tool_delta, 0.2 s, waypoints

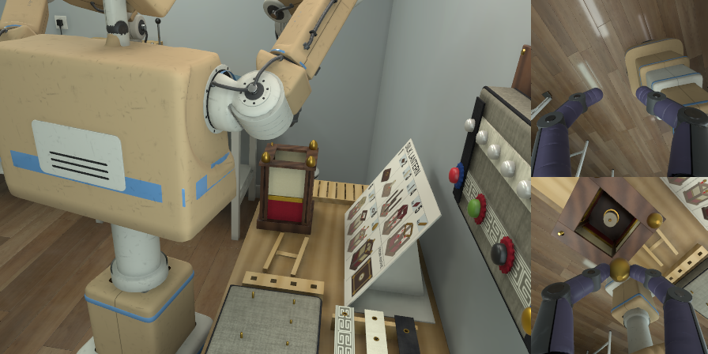R 68 347 1073, 0 100 -1, 44 -1 -90, 18, tips 0 -17 146, 0 17 147. L -362 383 1217, -1 100 0, 84 1 -55, 37, tips 0 27 146, 0 -26 146. Base. Camera 668, 1 43 90, 100 -3 0

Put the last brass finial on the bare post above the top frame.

R512418529500501410486t500517493i500476489 L500499500500500501499t500500500i500500500 B500500501
